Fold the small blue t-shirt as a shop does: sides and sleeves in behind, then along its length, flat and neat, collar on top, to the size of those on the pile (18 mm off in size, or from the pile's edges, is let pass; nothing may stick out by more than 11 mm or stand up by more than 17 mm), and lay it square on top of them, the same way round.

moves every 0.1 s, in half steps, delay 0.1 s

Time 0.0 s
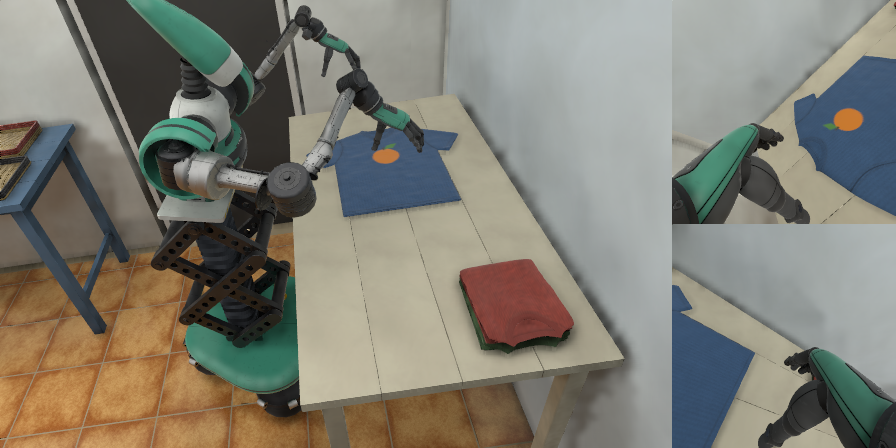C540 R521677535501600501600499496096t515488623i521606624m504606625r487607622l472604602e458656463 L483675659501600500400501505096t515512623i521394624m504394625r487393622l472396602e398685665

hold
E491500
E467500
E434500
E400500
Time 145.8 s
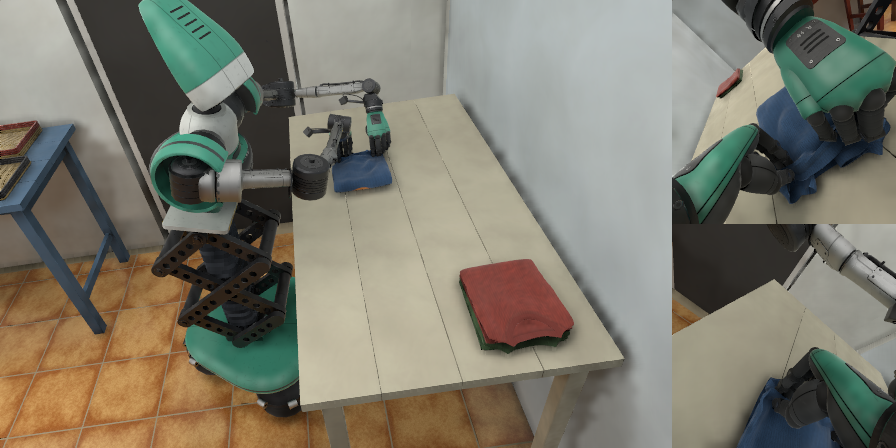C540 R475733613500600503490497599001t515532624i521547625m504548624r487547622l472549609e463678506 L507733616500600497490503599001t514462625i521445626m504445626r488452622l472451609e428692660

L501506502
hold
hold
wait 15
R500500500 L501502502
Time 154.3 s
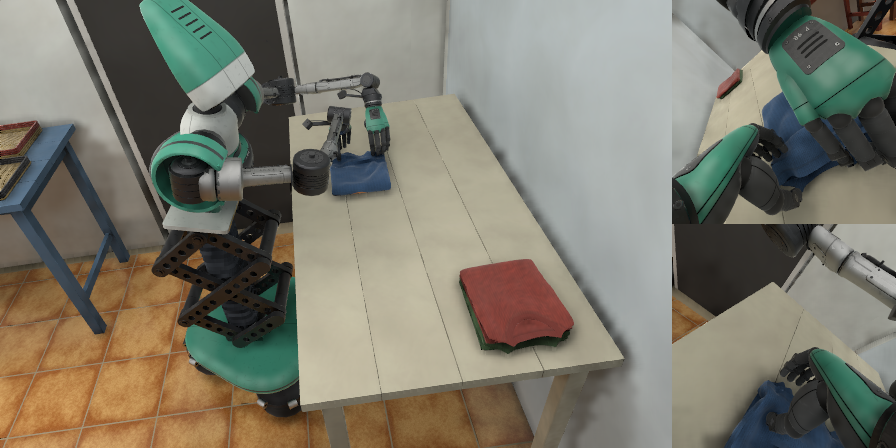C540 R475727612500600500490500600052t515514624i521581626m504581625r487581622l472582609e464675506 L507727615499600499490501600052t515486624i521419625m504419625r487419622l473418609e429690661

R501508497496500499500i500499500 L503510495491500499500t500503500i500499500r500501500l500499500
R499510498 L501512496491500499500i500498500l500499500
R500512500 L501512497491500499500
R500514500 L501512497t500501500
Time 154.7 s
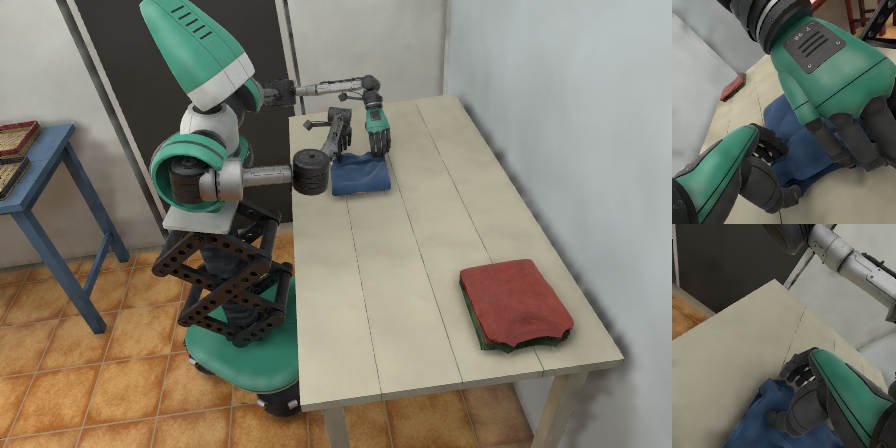C540 R475729612500600498490502600050t515515624i521580626m504580625r487580622l472582609e463675507 L507729614500600493490507599051t515486624i521420625m504420625r487420622l472417609e428692660

R499514498 L499514498
R499516498 L499516498
R499516498498500501500 L500516500
R500514500 L500514500
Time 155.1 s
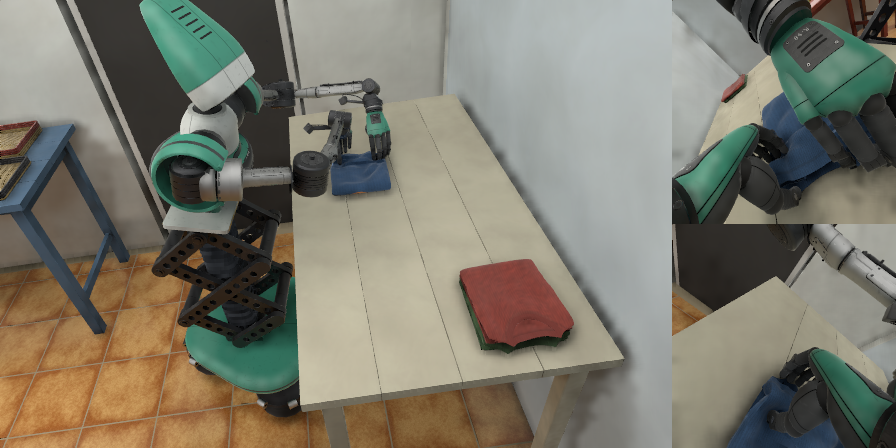C540 R475732612500600498490502600050t515514624i521580626m504580625r487580622l472582609e463677507 L507732613500600492490508599051t515486624i521420625m504420625r487420622l472417609e428693660

R500512500t500499500 L498512501
L500510500
hold
Rt501499500 L501508502
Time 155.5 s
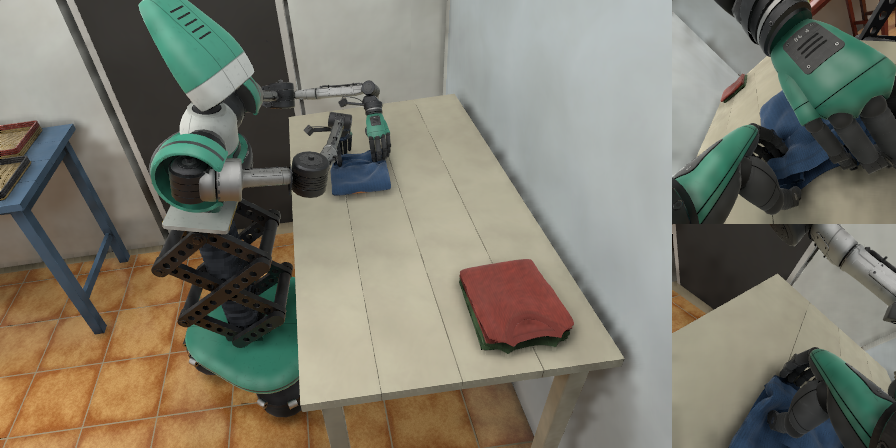C540 R475734612500600497490503600051t514514624i521580626m504580625r487580622l472582609e463677508 L507733613501600491490509599051t515486624i521420625m504420625r487420622l472417609e428693660

Li500499500
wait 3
Rt502498501
hold
Li500500501
hold
hold
Rt502498500
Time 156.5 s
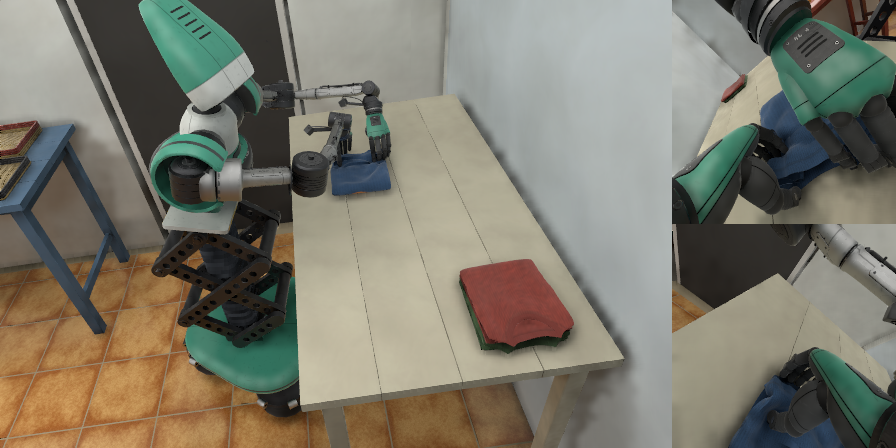C540 R475733612500600497490503599051t515514625i521580626m504580625r487580622l472582609e463677508 L507733613501600491490509599051t515486624i521420626m504420625r487420622l472417609e428693660

Rt501504500i500495500m500495500r500495500l500495500 L500508500t500495500i500505499m500505500r500505500l500505500
R501506497e502498493
R501506496t500505500i500494500m500495500r500495500l500495500e503498491 L501508497t500495500i500505500r500505500l500505500
R501506496503500501500i500494500m500495500r500495500l500495500e501502491 L502506499504500501500t500496500i500505500m500505500r500505500l500505500
Rt500504500i500493500m500495500r500495500l500495500 L500506500t500496500r500505500l500505500
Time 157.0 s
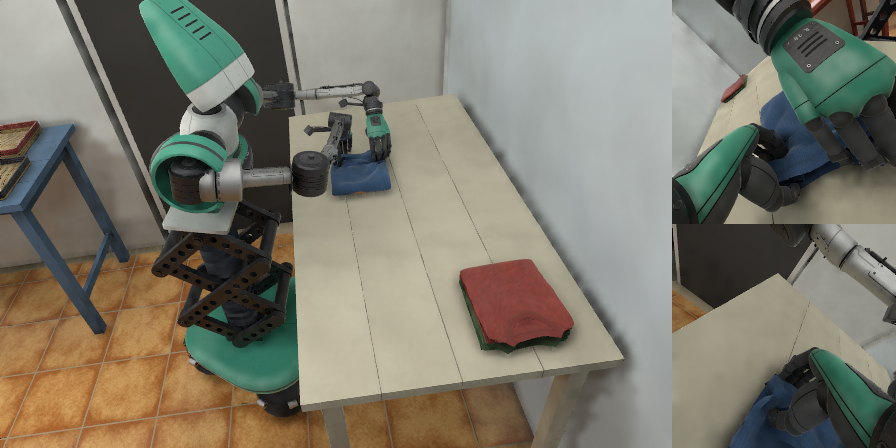C540 R475733611500600497490503600042t514517624i521574626m504575625r487575622l472577609e463677507 L507733612501600491490509599043t515482624i521424625m504424625r487425622l472423609e428693660

R501506497t501504500i500493500m500495500r500495500l500495500 L500508500i500505500m500504500r500505500l500505500
R501508497502500499500t501505500i500493500m500495500r500495500l501495500 L500508500t500496500m500505500r500506500l500505500
R501506497t501505500i500493500m500495500r500495500l501495500 L500508500i500505500r500506500l500505500
R501506497t501506500i500493500m500495500r500495500l500495500 L500508500t500496500i500505500m500505500r500506500l500505500
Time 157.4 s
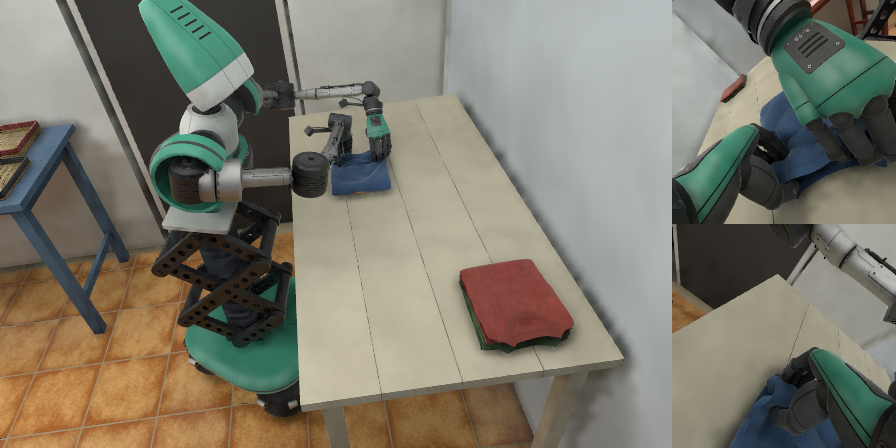C540 R475733611500600498490502600032t514519625i521565626m504568625r487568622l472570609e463677506 L507733612501600492491508599035t515478624i521426625m504428625r487432622l472430609e428693659

R501508497503500501500t501506500i500493499m500495500r500495500l500495500 L500508500504500501500t500496500i500505500m500505500r500506500l500505500
R501508497t501506500i500492499m500495500r500495500l500495500 Lt500496500i500505500m500505500r500506500l500505500
R501508497t501507500i500493500m500495500r500495500l500495500 L501508502t500496500i500506500m500505500r500506500l500505500
R501508497502500499500t501508500i500495500m500494500r500495500l500495500 L500510500t500496500i500506500m500505500r500506500l500505500
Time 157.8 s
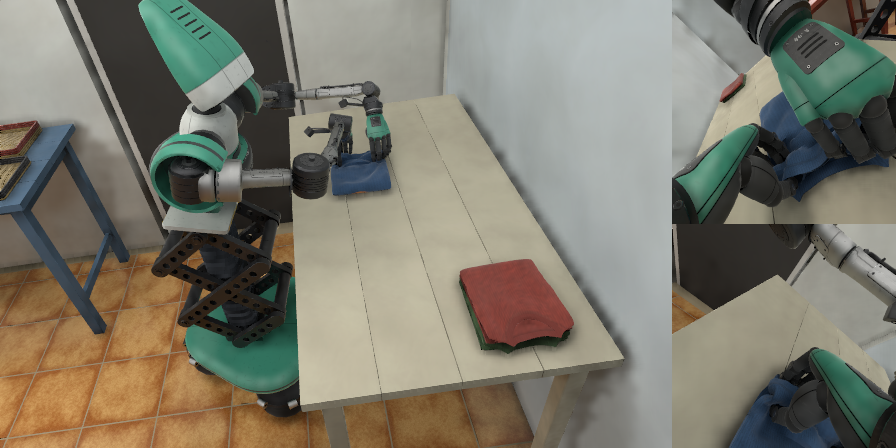C540 R475733610500600499490501600021t514523625i521556626m504561626r487561622l472563609e463677505 L507733611501600493490507599026t515473624i521430626m504433625r487440622l472437609e428693659

R501508497t501503500i500494500m500494500r500495500l500495500 L500510500t500495500i500506500m500505500r500506499l500505500
R501508497i500493498m500494499r500495500l500495500 L500510500i500507500m500505500r500507499l500505500
R501508497503500501500i500493498m500494499r500494500l500495500 L501510502505500503500t499495500i500507500m500506500r500506500l501506500
R501508497m500495500r500494500l500495500 L501510502t499495500i500503499m500506500r501505500l501506500
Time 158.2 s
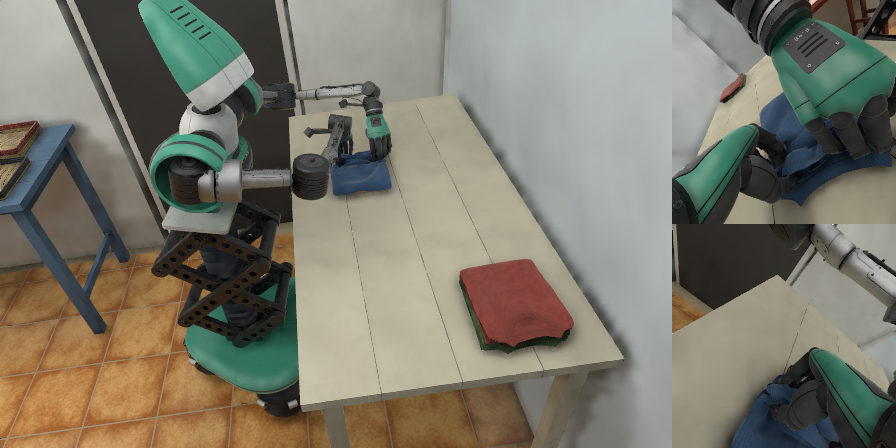C540 R475733609501600499490501600013t515525625i521550625m504555625r487556622l472557609e464677504 L507733611501600493490507599018t515469625i521434626m504438626r487447622l472442609e429693659

R501508497m500495500r500494500l500495500 L500510500t500495500m500506500r501506500l500506500
R501508497m500495500r500494500l501494500 Lt500494499m500507499l500505500
Rt501505499i500501500m500499499 L501510502t500493499m500502499l500504500
Rt502517496i499495498m500497498 Lt500493499i500499500
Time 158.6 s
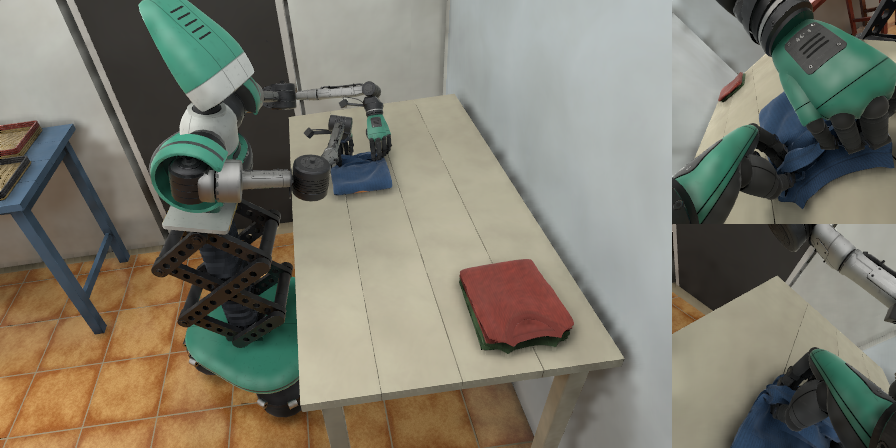C540 R476733609500600500490500600009t515526625i521549625m504550626r487548622l472550609e464677504 L508733610500600494490506599011t515465625i521437625m504442626r488452622l472450610e429693659

Rt503528491i499488495m500495496 Lt500493499
Rt504535487i498484493m501492496 Lt500497499r500496500l500498500
Lt501486495i500506499m500505498r500492499l500491500
Ri496484493m501491496 Lt503475490i500512497m500508497l500492500
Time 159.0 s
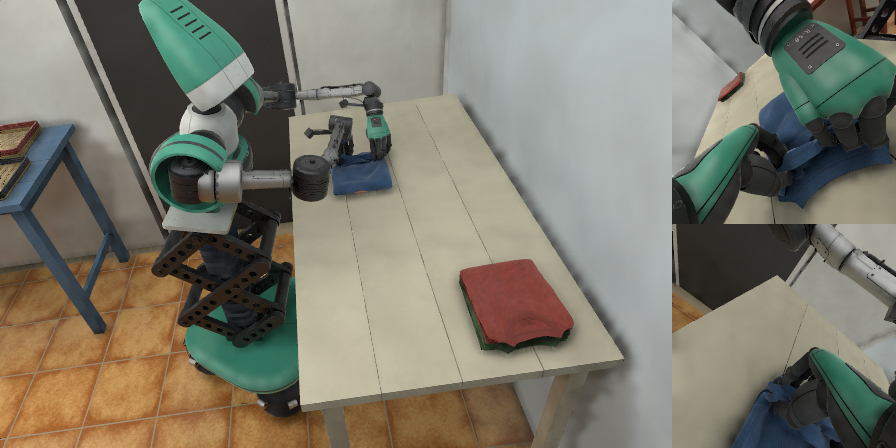C540 R476733609500600500491500600003t515531624i523548625m504550625r487548622l473549609e464677503 L508733610500600494490506599010t515463625i521436625m504441626r488450622l472450609e429693659

Rt504533487i496483492m500490496 Lt504469485i499515495m500510496
Rt504534486i496482491m500489495
Li499513495
Rt504535486m501489495
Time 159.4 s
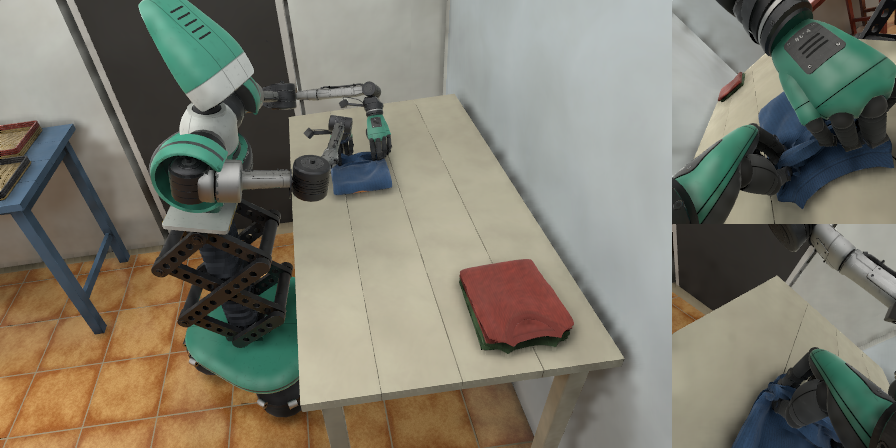C540 R476733609500600500490500600003t515531624i522548625m504549626r487548622l473549609e464677503 L507733610500600494490506599002t515457623i520439624m504441625r488444621l472443609e429693659

hold
hold
hold
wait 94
R501504497503500501500i497483492 L501506504t504475487
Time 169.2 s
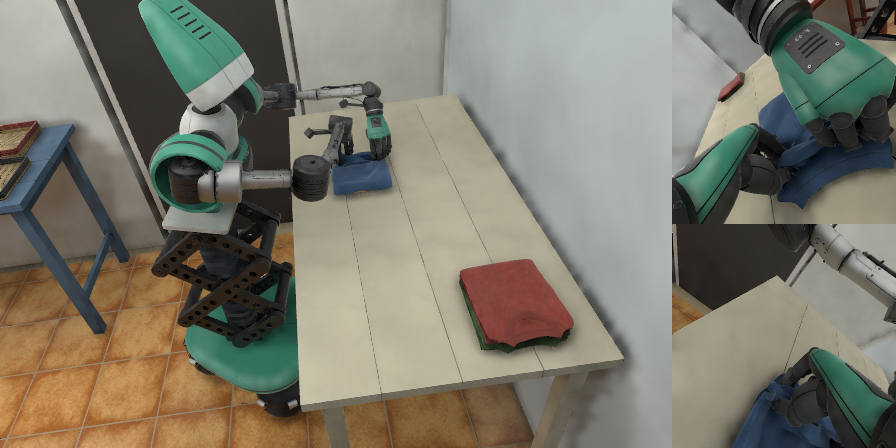C540 R476733609500600500490500600003t515531625i522548625m508549626r487548622l473549609e464677503 L507733610500600494490506599002t515457623i520439624m504441625r488444621l472443609e429693659

R501502497504500501500t503526490i498492496m496495496r500505500l498506501 L502502506500500500500t503484492i500508497m501505497r500496501l500496500
R500502500504500501500t501506497i500511501m496511499r499515501l497516502 L502502508t501505499i500496500m500494499r499488501l500489501
R501502504t500489500i500527502m497525500r499524500l499523501 L502504508503500501500t500522502i500488501m500486500r500484500l500487500
R500502506t500484500i500524500m499520499r500524500l501522499 L500504506t500526502i500486501m500486500r500489499l501489500
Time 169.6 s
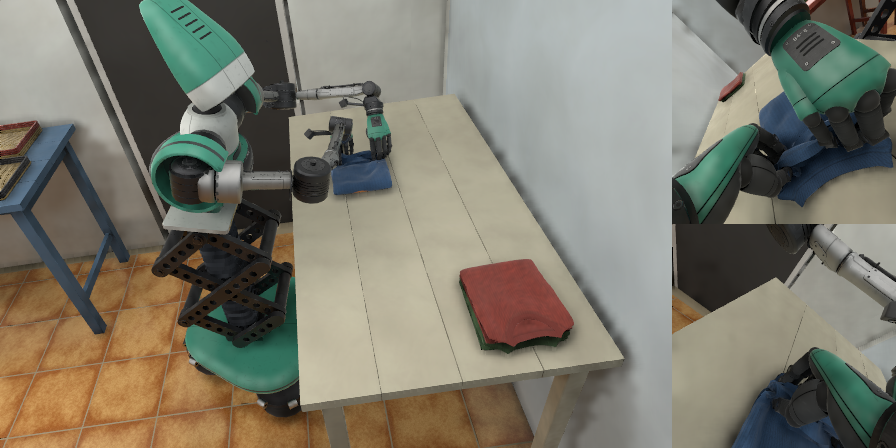C540 R476733609500600502490498600007t515533624i521554626m504556626r487558623l470560611e464678502 L508733611500600494490506599007t515459622i521437624m504438625r487437622l472436610e429693659

R499502509500500500500t500482501i499517499m500513499r501514499l502513498 L500502506t500522502i500487501m500487501r500491500l501491499
R500502506t501485500i500509498m500507499r501506499l502507499 L500502506502500499500t500509500i501490500m500491500r500495500l500493499
R500502506t501489499i500503499l501503499 L499504504t500501499m500493500
R500502506i500501500 L499504504503500501500t500499499
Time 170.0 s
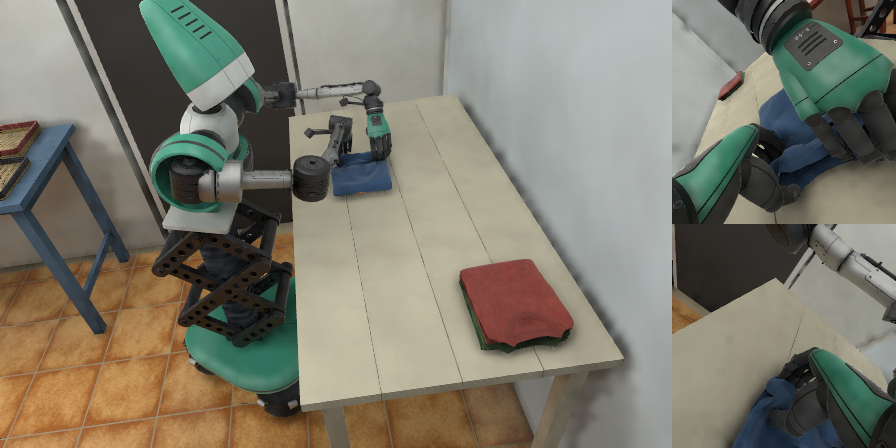C540 R475733610500600502490498600045t515516624i521577625m504575625r487577622l473578610e464678504 L508733613500600495490505599045t515483624i521423625m504423625r487425622l473424609e429693659

R500502506t501495500 L499502504503500501500t500499500i500498501m500498501
R499502504500500500500t501498501 L498502507i500499501m500500501
R499502504t501500501i500499500 Li500501501m500501501
Rt501502501 L499504504503500501500i500502500m500502500
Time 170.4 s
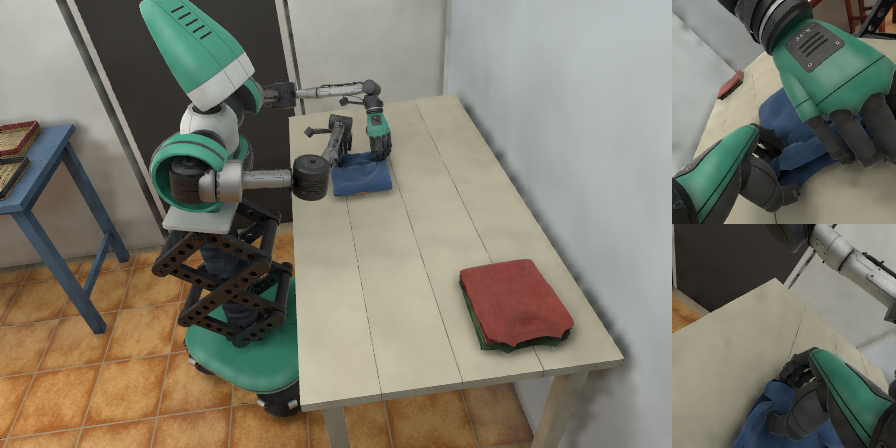C540 R475733612500600502490498600051t515511624i521577625m504577625r487577622l473579609e463678505 L508733614500600495490504599046t515482624i521420626m504420625r487425622l472423609e429693659

R501502502500500500500t501503500 Li500503500m500503500
R501504502496500499500t501504500 L499506504498500501500i500504500m500504500
R499504504494500500500t501505500 L499508504493500498500i500504500m500504500
R499506504491500499500t500505500 L499508504491500499500i500504500
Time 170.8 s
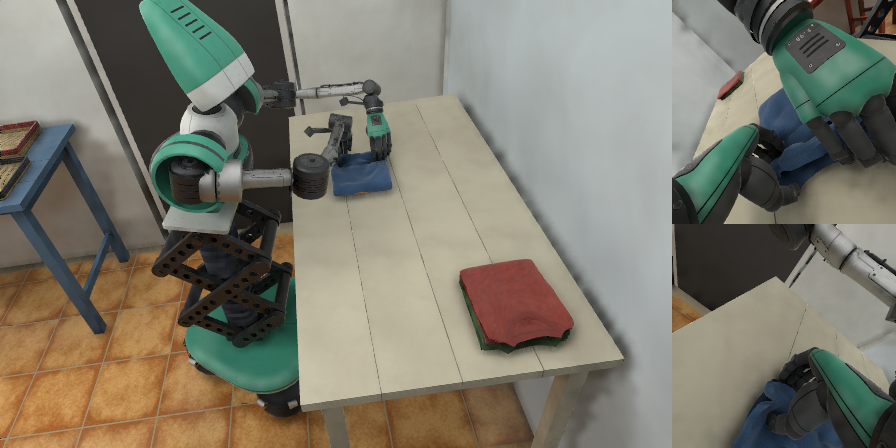C540 R475733612500600499490501600049t515512624i521576625m504577625r487577622l473579609e463678506 L508733614500600494490506599044t515481624i521422626m504423626r487425622l472423609e429693659

R501506504489500499500t500506500 L499508504489500499500i500504500m500503500
R501506502489500499500e493506519 L499510504489500499500
R499508503491500499500t500506500i500498500m500499500r500495500l500496500 L499510504492500500500i500504499
R499506503t500511499i500494500m500497500r500494500l500495500 L499510504496500501500m500502500
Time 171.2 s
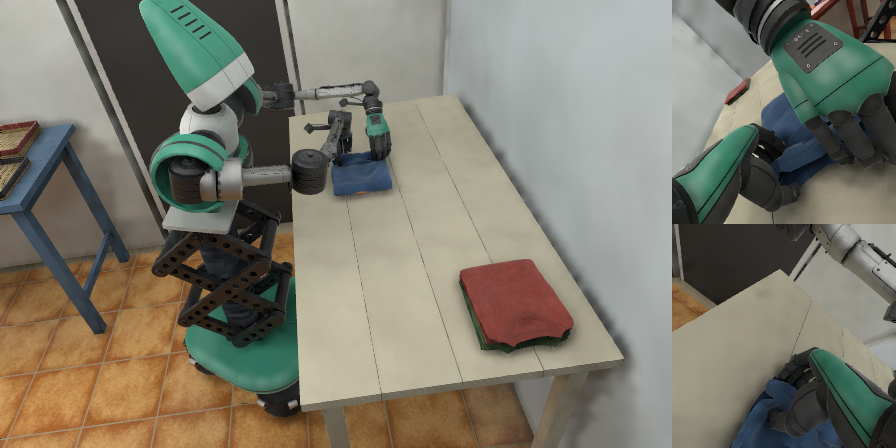C540 R475734612501600492491508599045t515516624i521576625m504576625r487576622l473578609e462677511 L507733614501599485491515598041t515481624i521425626m504425626r487425622l472423609e427694660

Rt501515498i500492499m500496500l500495500
Rt501511498r500496500l500496500
Rt501506499i500497500m500497500r500496500l500496500 Li500501500
Rt501502500r500496500l500496500
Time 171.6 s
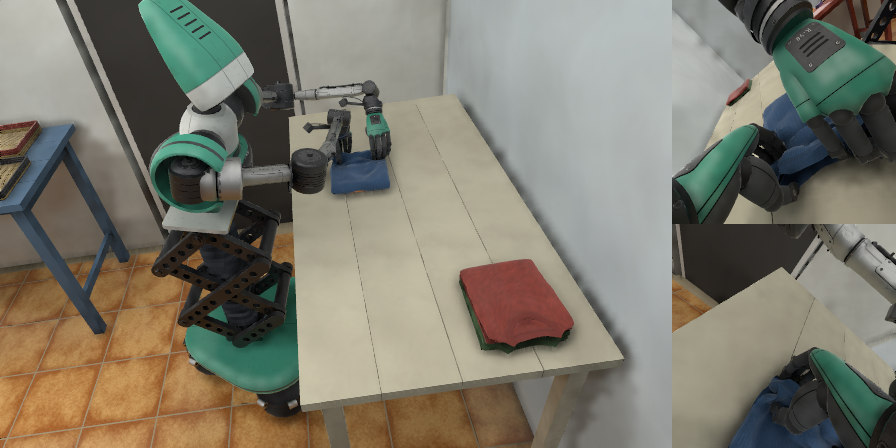C540 R475734612501600491490509599031t515525623i521569624m504573625r487570622l473572609e462677511 L507733614501599485491515598039t515480624i521427625m504426626r487425622l472423609e427694660

Rt500500501i500501500 Li500500501m500500499
Rm500498500r500498500l500497500 Lt500502501
Rt500499500i500501500r500498500 L501510502498500501500
R503506501498500501500 L501510502496500499500i500500499
R503506501494500500500 L501510502492500500500i500499499
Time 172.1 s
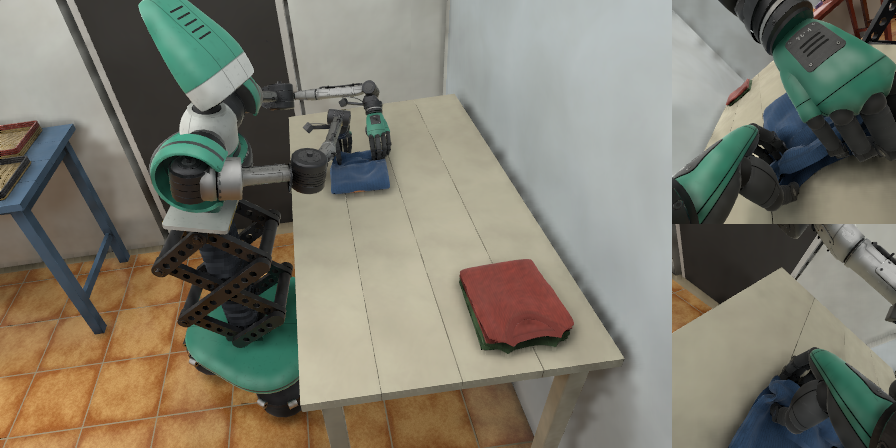C540 R475734612501600491490509599032t515524624i521570625m504571625r487566622l472568609e462677512 L507733614501599484491516598039t515480624i521426626m504426625r487425622l472423609e427694660

R501506502492500500500t500499501 L501512502487500500500
R501506502494500500500 L501512502487500500500t500503500m499500500e494502502
Rm500500501
Lt500504501m500499501
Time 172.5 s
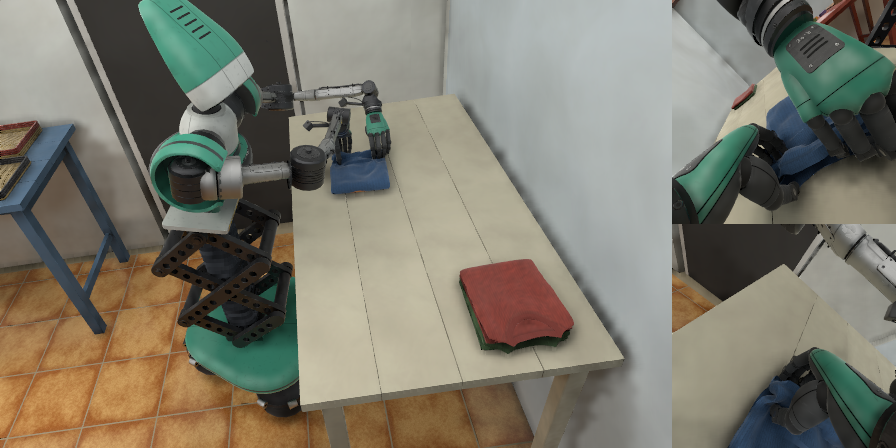C540 R475734612502599486490514599032t514522624i521570625m504570624r487565622l472567609e461676514 L507733615502598478491522597039t515480624i521425625m504426625r487425622l472423609e426694660

Rr500499500l500499500 L499514498t500504501
R502506499498500501500
hold
Lt500504501
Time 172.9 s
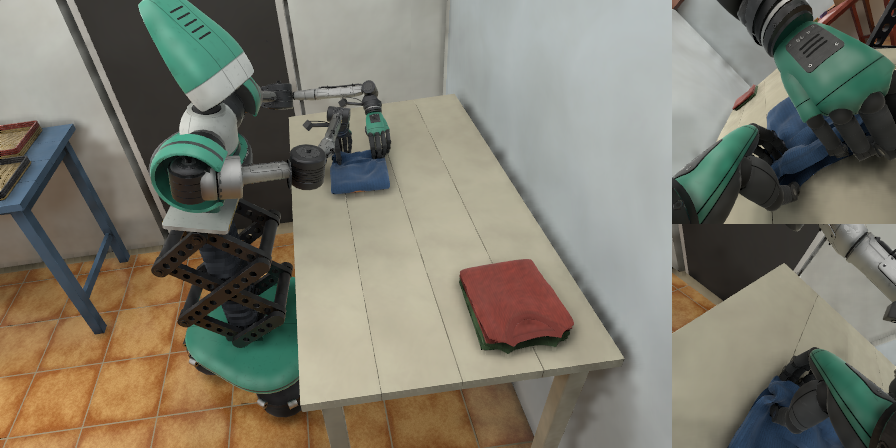C540 R475734612502599486490514599032t514522624i521570625m504570625r487565622l472567609e461676514 L507733614502598478491522597040t515480624i521425625m504425625r487425622l472423609e426694660

Lt499505501
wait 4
R503506497t501507499i500496500m500498500 L501514497t500496500i500504501m500505500r500505500l500506500
Rt502518496i500491499m500496499 L501514496i500509501
R503506495498500501500t503528491i500485496m500492498r500499500l500499500 L500514494494500502500t500495500i500504500m500506500r500505500l500506500
Rt503528490i500485496m500491498r500498500l500498500 L500514494492500500500t500496500i500505500m500506500r500505500l500504500
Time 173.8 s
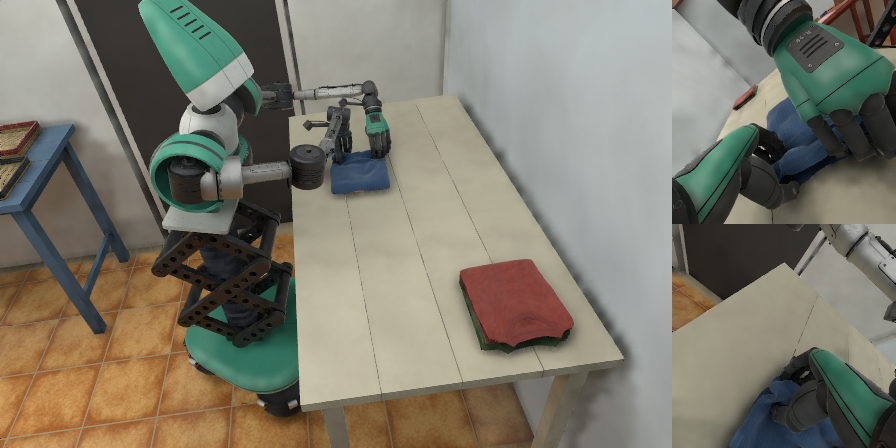C540 R475734612502599486490514599020t515530623i521564624m504567624r487564622l472566609e461676514 L508733614502597478491522597032t515477624i521431626m504429626r487429622l472428609e426694660

R501504497496500501500t502518493i500490497r500497500l500496500 L500512494492502500500t500496500
R501504497496500499500t501508498i499493499m500496500r500496500 L500512494492502500500t501496499i500505499m500502499r500506500l500505500
R501504496496500499500t500503499i499495499r500496500l500496500 L500510494t502485496i500511497m500505498r500507500l500506500
R501504496496500499500t500500501i500497500m500498501 Lt502479493i499514496m500507497l500506500
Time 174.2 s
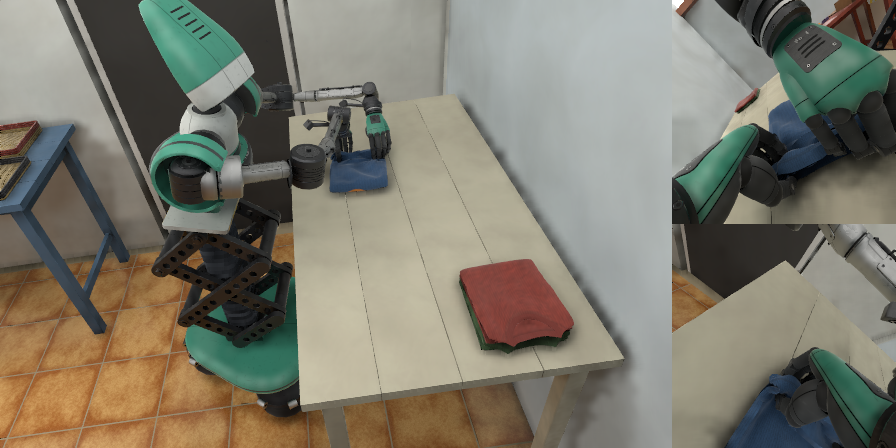C540 R475734612502599484490516598006t516540621i521560624m504563624r487562622l472563609e461675514 L508733613502596474491527596023t515472624i521434626m504433625r487434622l472432609e426695659

Rt500498501i500498500r500497500l500497500 L499506496t502486496i499510498m500505499
Rt500497501i500499500 L499504498t500496499i500505499r500502500l501503500
R501506497498500501500t500497501r500497499 Lt500501501i500503499r500503500
Rt500497501 Lt500502501i500502499m500501500l500502500
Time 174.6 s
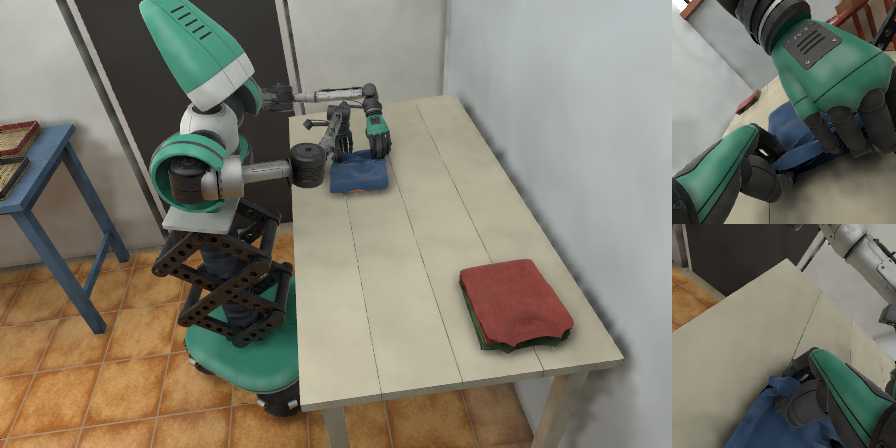C540 R475734611502598482490518598009t516537622i521560625m504562625r487558622l472559609e461675515 L508734612502596472491528596007t516461621i521440624m504438624r487440622l472438609e426695659

Rt500497501i500500501l500499500 Lt500504501i500501500l500502500
Rt499497501m500500501 Lt500504502m500500501r500502500
Rt499497501i500501500 Lt500504502i500500501
Lt500504502
Rt500498501 Lr500502500l500501500
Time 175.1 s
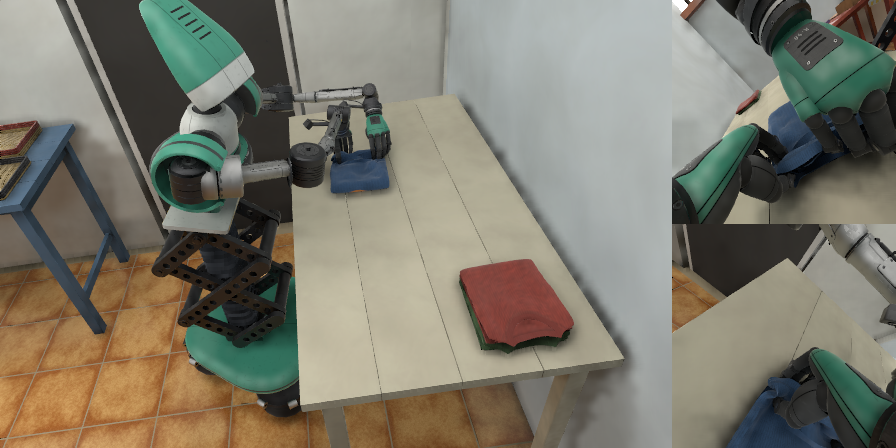C540 R475734611502598482490518598012t515533623i521560625m504561625r487557621l472558609e461675515 L508734612502596472491528596011t516465623i521440625m504438625r487443622l472441609e426696659

Li500501500m500501500l500502500
Rt500501500i500498500 Lt500499500i500502500m500502500
R501506496t501511497i500493498m500497499 Lt501490497i500507498m500504499
Rt502521493i500488496m500495498 L500508500t502480492i500513496m500507498r500502500
R502504493t503527489i499486495m501493497r500499500l500499500 Lt503475489i499516494m501509497l500501500
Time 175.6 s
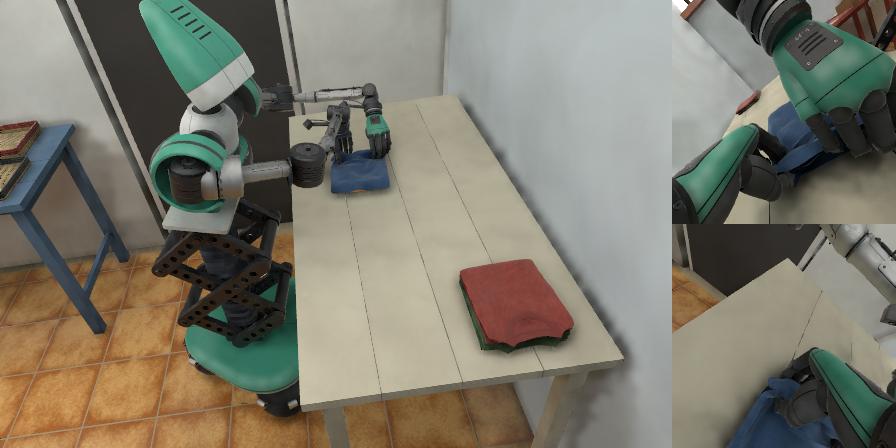C540 R475734611502598482490518598008t515535623i521558624m504560625r487557621l472558609e461675515 L508734612502596472491528596007t516462623i521442625m504439625r487444622l472443609e426695659

R503504495i499487495m501493497r500498500 L500508500i499516494
R501506496t503524489i499486495l500498500 L500508500t503478490m500508497r500502499l500502500
R501506497i500485494m500492497r500498500 Li499517494m500508497
Rt503524489i500484494r500498500l501498500 Lt503477489i499517493m500509497r500502500l500502500
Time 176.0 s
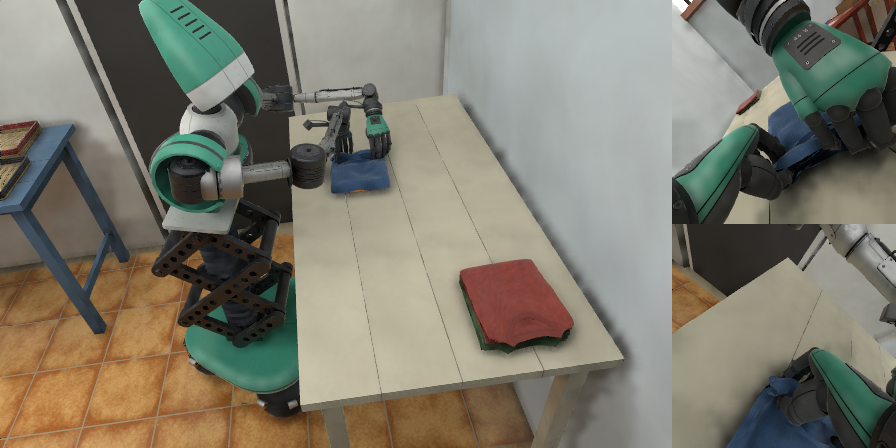C540 R475734610502598482490518598004t515539622i520558625m504559624r487556622l472557609e461675514 L508734612502596472491528596003t516459622i521442625m504441625r487446622l472444609e426696659

Lr500502500
Rr501497500 L500510500t503476489i499518493m501509497
Rt503525489i499484494m501492497l500499500 Lr500502500l500501500
Lm500509496
Rt503525488r500498499 Lt502475488m500510496r500502500l500502500
Ri498483493m500491497l500499500 Li496518493
Rt502526488
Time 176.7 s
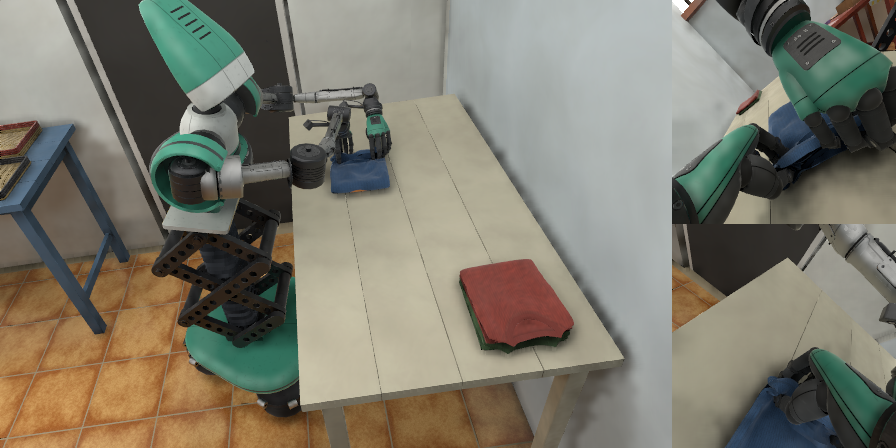C540 R476734610502598482490518598004t516539623i522558625m505558625r487554622l472555609e461675514 L508733612503596472491528595002t516460623i522443626m504443625r487449622l472448609e426696659

hold
Rr500497500l500499500 Lt503474488i500519492r501502499
R501506497m500491496 Lt504474488m500510496
hold
hold
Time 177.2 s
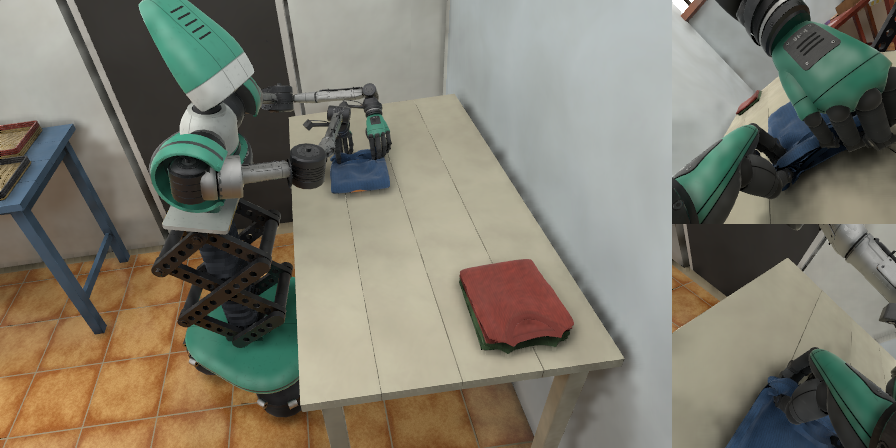C540 R476734610502598482490518598004t516539623i522558625m504557625r487553623l472553609e461675514 L508733612503596472491528595001t516460623i521443626m504443625r488450622l472448609e426696659

Ll500501500
Ri498482493
R501502497 L500506500
R501498497500500500500 L500502500504500501500
R501492497503500501500t503527487m501491496 L500496500507500502500
R501482497504502501500l500499500 L500486500509500501500
